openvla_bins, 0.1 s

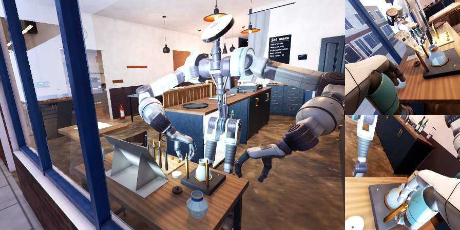R 74 237 1014, 10 97 21, 99 -12 6, 21, tips 21 37 153, 34 79 155, 9 79 155. L 337 259 785, -20 94 27, 96 24 -14, 68, tips 21 -14 153, 34 -102 155, 9 -102 154. Base. Camera 1338, -6 -97 -22

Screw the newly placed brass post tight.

129 128 128 126 86 117 45 128 128 128 128 128 128 128 128 128 128 128 128 128 128 128 146 128 128 128 128 128 128 128 128 128 128 128 128
